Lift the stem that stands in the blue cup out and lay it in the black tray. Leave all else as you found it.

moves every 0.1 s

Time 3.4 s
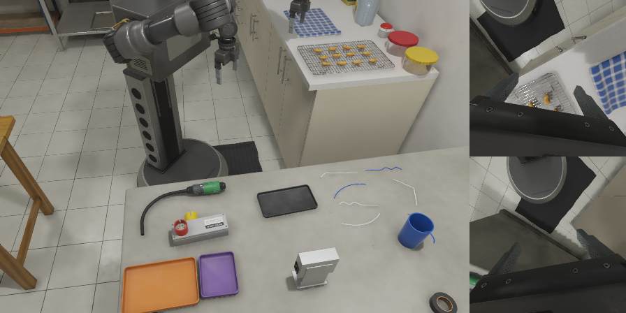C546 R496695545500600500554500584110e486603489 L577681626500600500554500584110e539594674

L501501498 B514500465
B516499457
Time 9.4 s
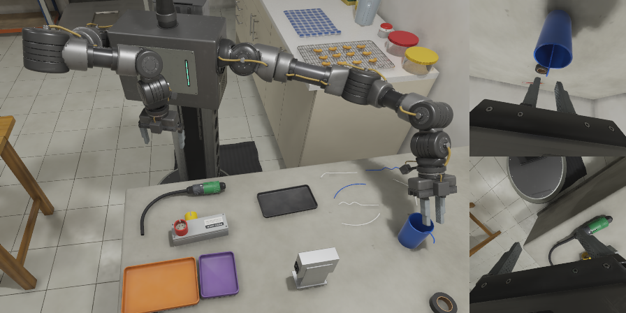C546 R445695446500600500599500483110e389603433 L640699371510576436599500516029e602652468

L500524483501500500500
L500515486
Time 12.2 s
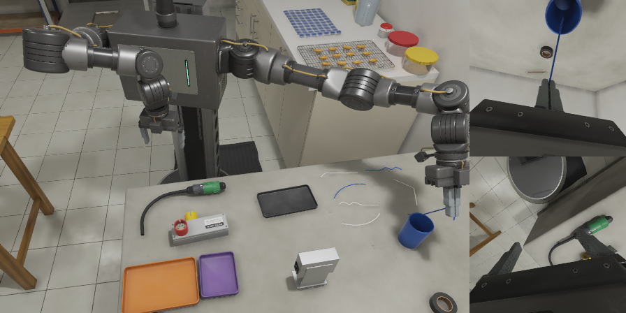C546 R445695446500600500599500483110e389603433 L640677365511577437599499516001e595643451

L475504511505507494500
L464506516507510492500e514508527
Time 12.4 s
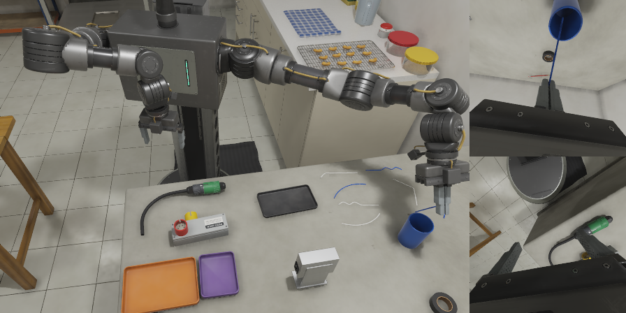C546 R445695446500600500599500483110e389603433 L633678367511579439599493510001e597647455

L457508519509512491500e515498530
L458510519509512492500e511494525
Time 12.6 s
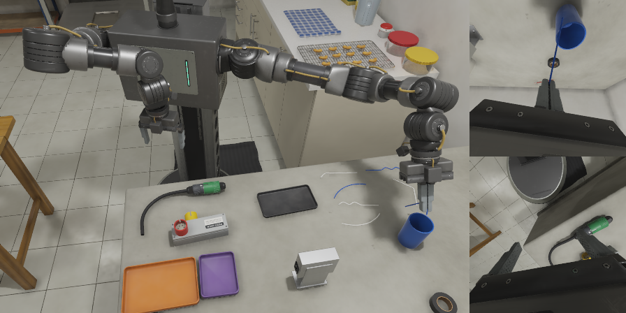C546 R445695446500600500599500483110e389603433 L624680371512582444599486501001e600646461

L466508516507510494500e506493517
Re501500500 L472507513506508496500e504491512
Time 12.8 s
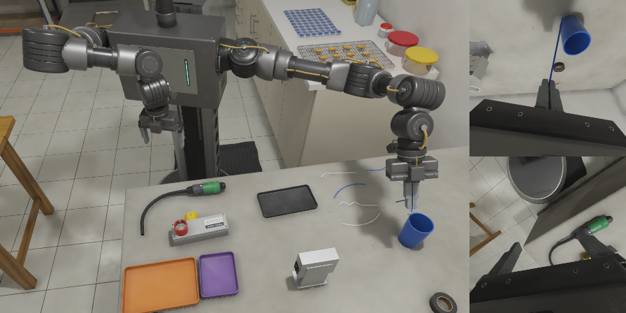C546 R445695446500600500599500483110e389603433 L617682374512584447598481494001e601645465

L476506511505507496500e502492508
Re500500501 L482503508504506497500e502494505
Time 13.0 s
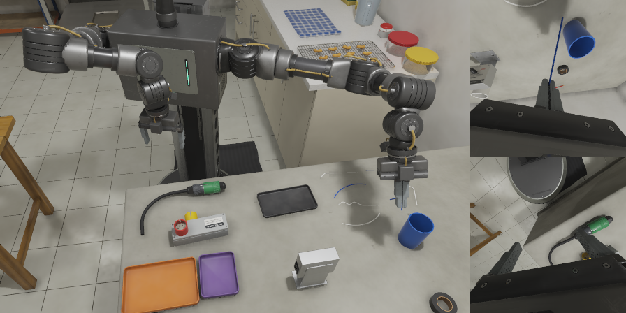C546 R445695446500600500599500483110e389603433 L613683376513585449597479488001e602643467

L485503507503505498500e500495503
L487501506502504498500e500496502
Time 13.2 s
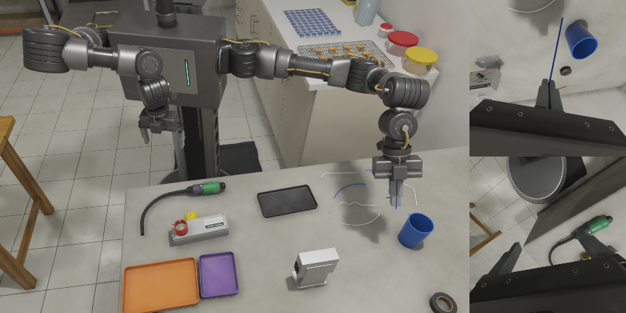C546 R445695446500600500599500483110e389603433 L610683378512586450596478485001e602642468

Re500499500 L487503506503504498500e501493503
Re500500501 L488503505503503498500e500492502
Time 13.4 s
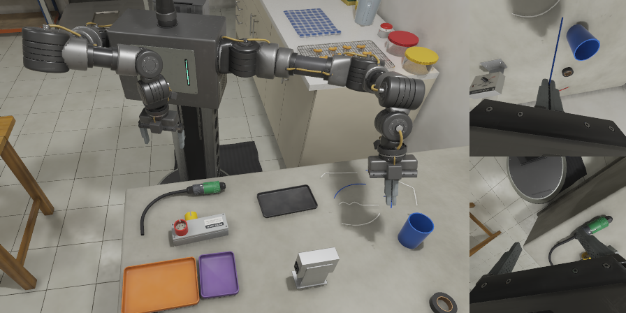C546 R445695446500600500599500483110e389603433 L608684378512587451596477483001e602641469

L486502506503504498500e499494502
Re500500501 L485503508503504497500e500492502
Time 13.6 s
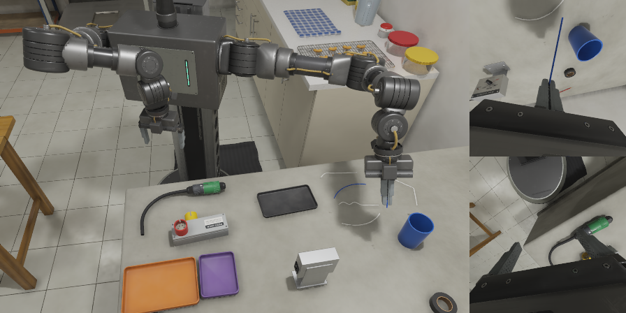C546 R445695446500600500599500483110e389603434 L605684380512587453595475479001e602640469

L484502508503505497500e499491502
Re500500500 L480504509504506496500e499489501
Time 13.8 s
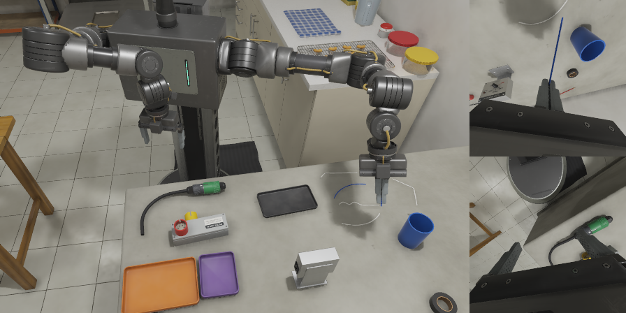C546 R445695446500600500599500483110e389603434 L601685381513588454593474475001e602638469

L478505510505506496500e499488501
L478505511505506496500e498486499
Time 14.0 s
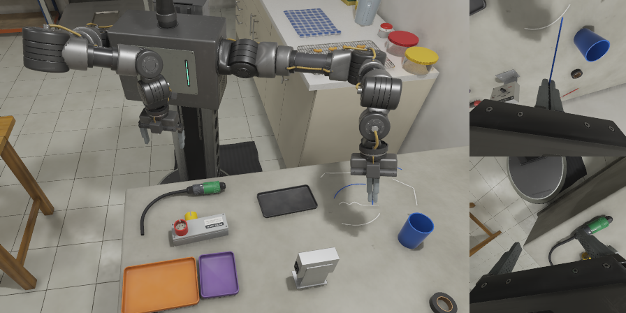C546 R445695446500600500599500483110e389603434 L597686383514589457591472471001e602636469

L476505512505507496500e497486497
L467506515507510494500e495482493
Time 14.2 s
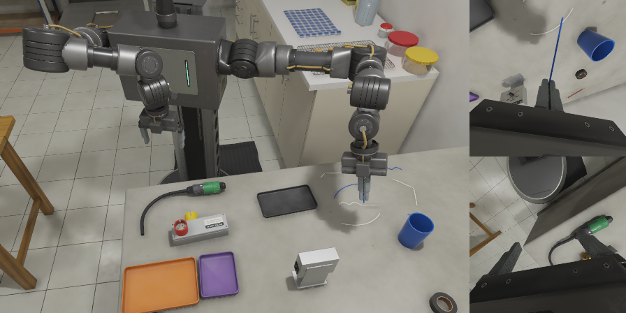C546 R445695446500600500599500483110e389603434 L591687386515590460588470464001e602633469

L457509519510513493500e492477487
L452509521511514493500e489473483
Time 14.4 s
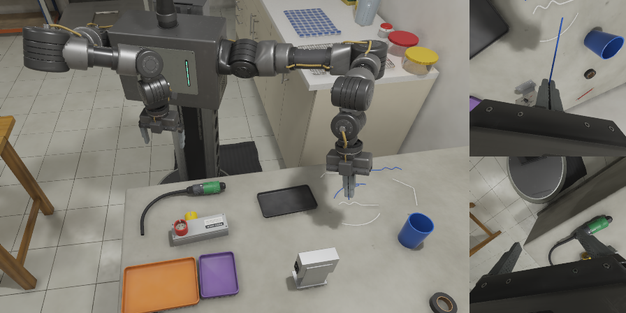C546 R445695446500600500599500483110e389603434 L581689390516592465582468453001e600628466

L451509522511515493500
L452511522511515494500
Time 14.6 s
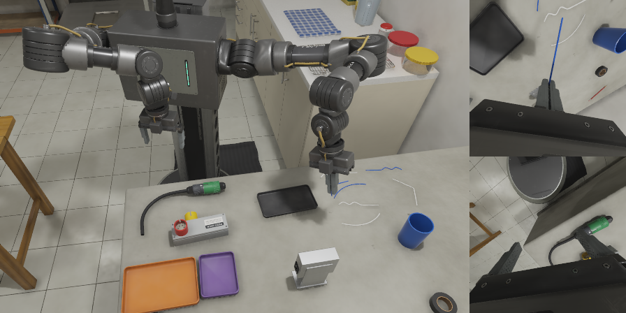C546 R445695446500600500599500483110e389603434 L571691395518594470575467442001e597622462

L452513522511515494500
L453517521511515495500
